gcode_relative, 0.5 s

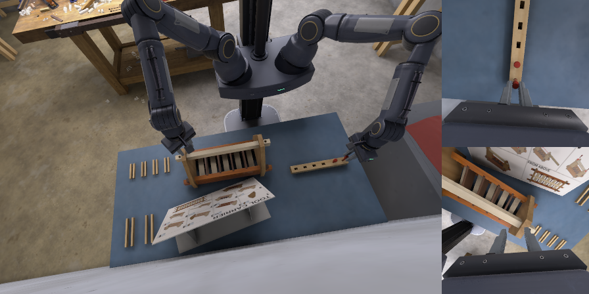R 443 -400 242, 0 0 -100, 57 -82 0, 38. L 537 270 70, 0 -14 -99, -100 0 0, 13. Base. Camera 794 -241 947, -43 -3 -90, 15 98 -10

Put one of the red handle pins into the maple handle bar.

T2 G91 G1 X-19.7 Y-74.1 Z87.4 A0.0 B0.0 C0.0 S0.0
